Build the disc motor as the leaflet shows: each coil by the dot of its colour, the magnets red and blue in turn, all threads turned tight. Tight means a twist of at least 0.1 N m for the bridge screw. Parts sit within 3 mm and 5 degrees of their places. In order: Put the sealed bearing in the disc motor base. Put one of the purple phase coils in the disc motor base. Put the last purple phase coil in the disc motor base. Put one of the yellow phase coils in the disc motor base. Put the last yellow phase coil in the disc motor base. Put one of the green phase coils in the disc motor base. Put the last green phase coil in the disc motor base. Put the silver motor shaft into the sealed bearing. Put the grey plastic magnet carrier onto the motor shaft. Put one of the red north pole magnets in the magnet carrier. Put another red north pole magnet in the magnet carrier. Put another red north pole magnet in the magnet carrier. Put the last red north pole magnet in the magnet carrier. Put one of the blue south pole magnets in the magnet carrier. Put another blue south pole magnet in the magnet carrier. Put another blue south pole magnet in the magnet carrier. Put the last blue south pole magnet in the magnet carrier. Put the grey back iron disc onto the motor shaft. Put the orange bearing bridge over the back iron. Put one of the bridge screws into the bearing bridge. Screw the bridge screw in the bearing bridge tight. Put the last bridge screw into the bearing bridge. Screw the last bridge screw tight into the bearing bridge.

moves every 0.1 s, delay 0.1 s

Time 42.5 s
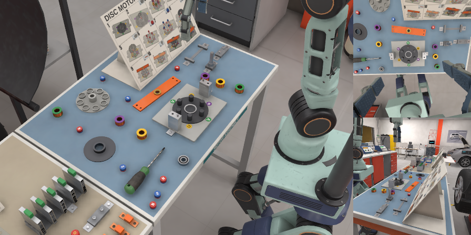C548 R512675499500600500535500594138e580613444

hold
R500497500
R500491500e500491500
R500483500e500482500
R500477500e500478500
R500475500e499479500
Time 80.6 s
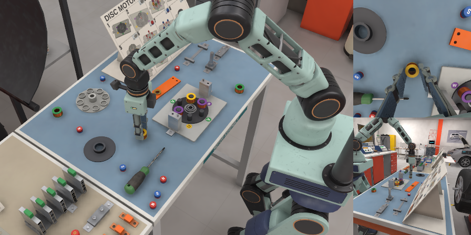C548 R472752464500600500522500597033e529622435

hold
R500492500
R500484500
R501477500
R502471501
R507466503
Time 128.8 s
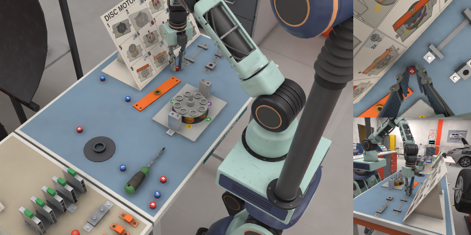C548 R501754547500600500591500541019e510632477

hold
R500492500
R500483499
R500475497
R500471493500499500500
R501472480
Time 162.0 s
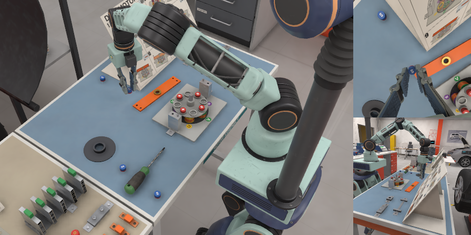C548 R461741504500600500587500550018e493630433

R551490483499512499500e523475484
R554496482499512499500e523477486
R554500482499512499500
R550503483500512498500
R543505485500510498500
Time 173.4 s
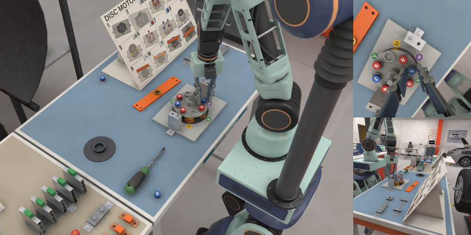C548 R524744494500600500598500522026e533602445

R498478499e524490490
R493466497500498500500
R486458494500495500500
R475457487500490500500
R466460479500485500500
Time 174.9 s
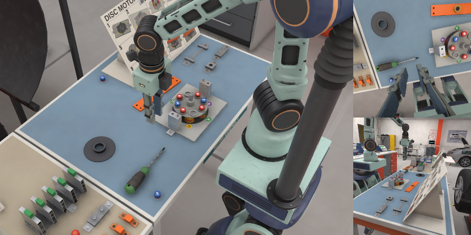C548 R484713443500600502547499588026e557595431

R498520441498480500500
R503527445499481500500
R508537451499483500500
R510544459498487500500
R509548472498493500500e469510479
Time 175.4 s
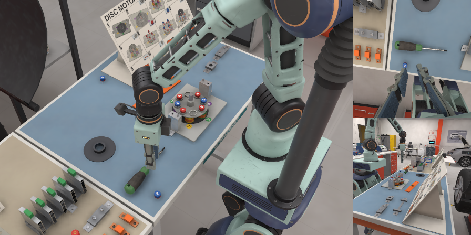C548 R485728413501600501514499599026e548596424

R506546484e467512479
R504537493
R502526499499500501500
R501514500
hold
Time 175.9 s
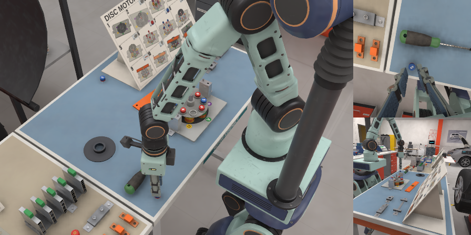C548 R487747407500600500510500600026e532602415

R500500500500500500500
hold
R500501500500500500504
R500505500
R501509500
R501511500
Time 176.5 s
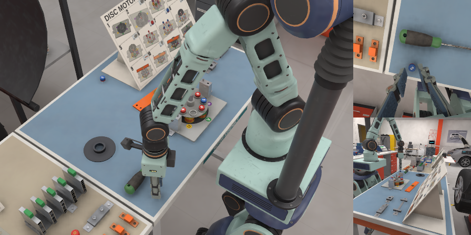C548 R487749407500600500510500600030e530603415

R500510500
R500508500
R499505500
R500503500
hold
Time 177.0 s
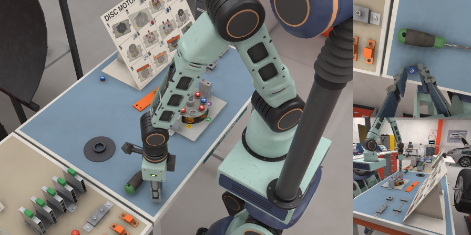C548 R487754407500600500510500599030e526605413

hold
hold
R500499500500500500481
hold
hold
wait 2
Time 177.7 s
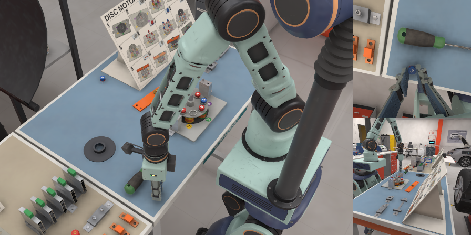C548 R487753407500600500510500600019e526605413

hold
hold
hold
R499492500
R499483500
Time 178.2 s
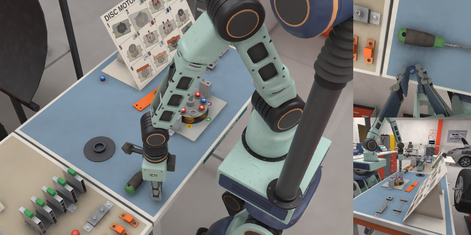C548 R487753407500600500510500599018e526605413

R500474501
R499467504
R498462511
R496460520500499500500
R496463534500498500500
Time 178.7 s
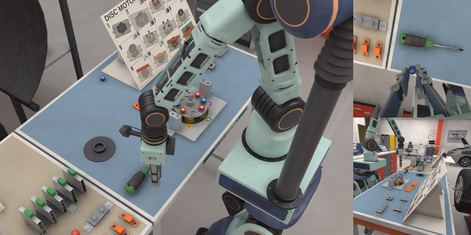C548 R486736410500600500510500600018e540599419

R497469547501498499500
R499477555501498499500
R502483558
R506489560501498500500
R508493560501498500500
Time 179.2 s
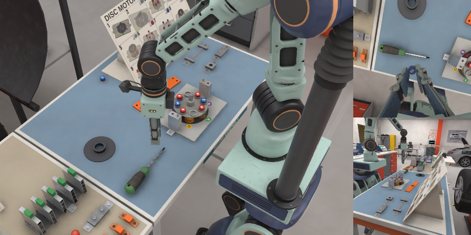C548 R486722437500600499506501600018e552595429

R511497559501498500500
R513499559501498499500
R515500559501498499500
R518503559502498500500
R521506557502498500500
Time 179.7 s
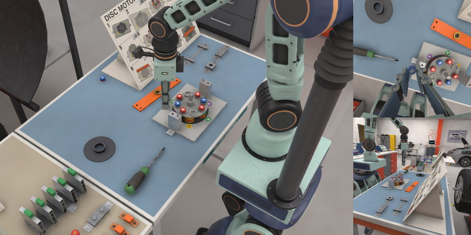C548 R493721469500600499502501600018e552595433

R523508555501498500500
R525514554e475506513
R526519550501498500500
R523527538
R519533528
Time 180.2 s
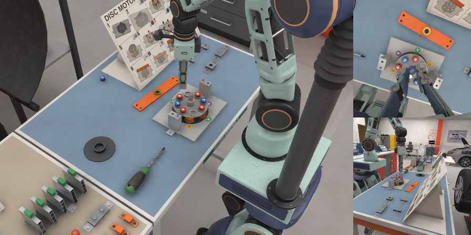C548 R506728498499600499498501600018e541598441

R511531515
R504523505
R501512500
R500504500
hold
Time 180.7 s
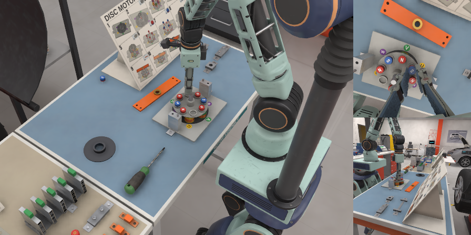C548 R511740503500600500498500600018e531604450

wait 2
R500502499
R500505500
R500506500
R500505500
R500505500
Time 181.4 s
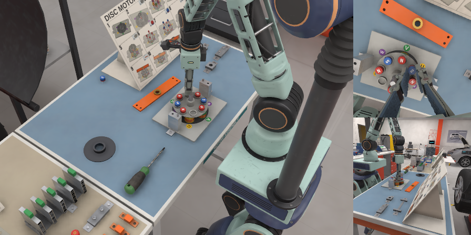C548 R511742503500600500498500600018e530604451

R500505500
hold
hold
R500500500
hold
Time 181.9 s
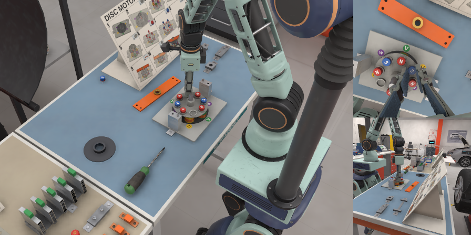C548 R511744503499600500498500600018e529605452

R500500500500500500510
R500500500500500500507
hold
hold
R500498500
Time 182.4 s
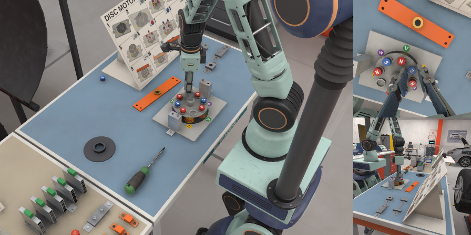C548 R511744503500600500498500600026e529605452

R499490500
R497480499500501500500
R489472498500508500500
R479469497500517501500
R468473498501525502500
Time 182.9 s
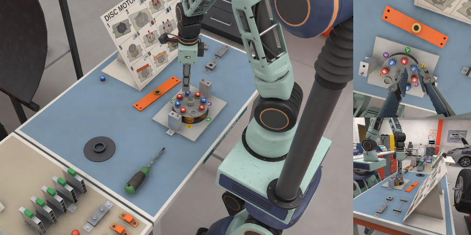C548 R507734503499600500507500600026e533602447

R460480500501531503500
R455486502501533504500
R454491504501532504500e476509490
R453493507502532503500
R453495509502533503500
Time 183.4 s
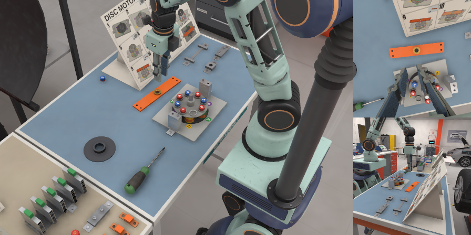C548 R485725504495600504561500580026e527603440

R454497513503533503500
R454498515503533502500
R454499516503532502500
R454501518504532502500
R457501521504532502500
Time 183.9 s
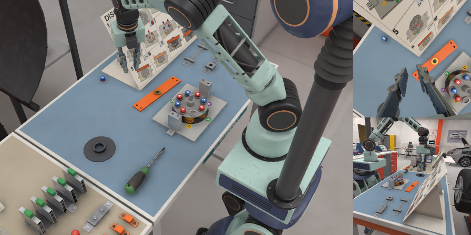C548 R459723512497599513596499529026e508615437

R457502523504533501500
R459503526504533501500
R461505527504531501500
R467508526504528501500
R473511524503524500500
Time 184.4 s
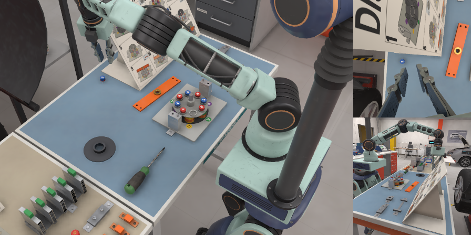C548 R436725525507598519595499469026e488639444

R482514517502514500500
R491515511501504501500
R496509505
hold
hold
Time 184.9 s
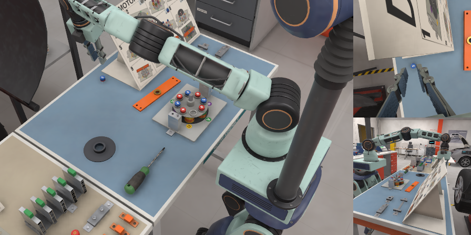C548 R430732531511598519588499453026e484656456

hold
R500506500500500500504
R500513500e497507497
R500520500e496510496
R500523500
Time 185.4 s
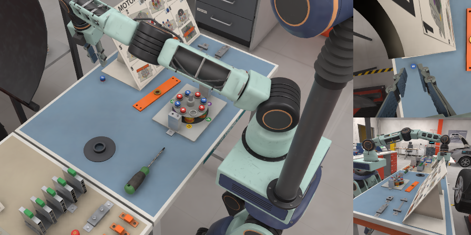C548 R430735531511598519588500453030e483657455

R500525499
R500524500
R500523500
R500522500
R500518500
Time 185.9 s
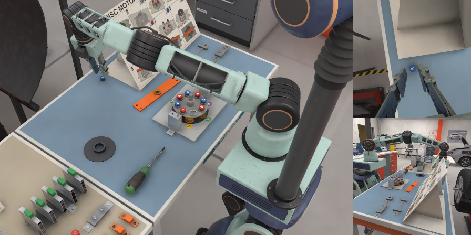C548 R430749531511598519588499453030e481663455

R500513500
R500506500
hold
hold
R500500500500500500481
R500500500
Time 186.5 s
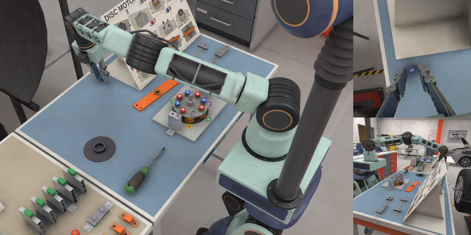C548 R430753531511598519588500453030e481665455

hold
hold
hold
hold
hold
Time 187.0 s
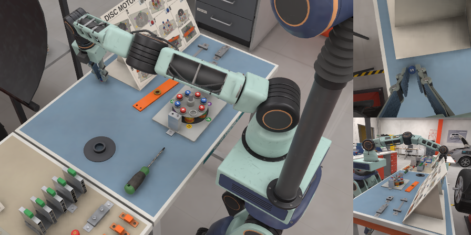C548 R430753531511598519588500453018e481665455

hold
R500492500
R500483500
R500474499
R502468497
R506462492500502500500
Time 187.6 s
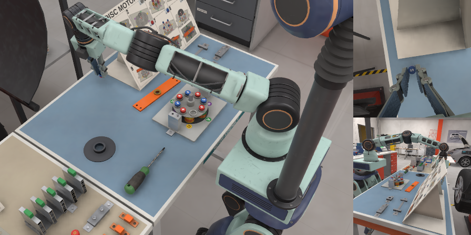C548 R430747531510598519588500453018e482662455

R512458484500504500500e505470478
R521461474500506500500e506465466
R530468466500507499500e510461458
R538476462500508499500e514462455
R543483461499509498500
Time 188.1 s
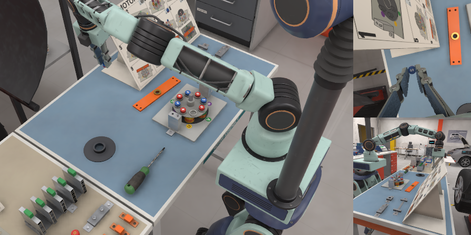C548 R438726520511598519584501446018e486643440

R546489462499509498500
R548492464499509498500
R550496465499509499500e525474465
R551498467500508499500
R551500470500508498500
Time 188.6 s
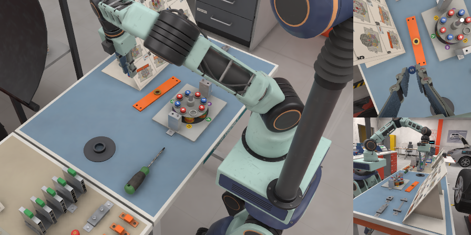C548 R464720500513598516575501433018e498625417

R553502473499509498500
R555505476499509498500
R555508478500508499500e525487481
R555514481500508499500
R553519484500508498500
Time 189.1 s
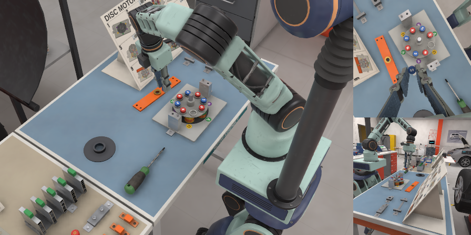C548 R493722485516598514564500423018e515614405

R543527490500506498500
R531532495500504499500
R518530499
R508523500
R502512500
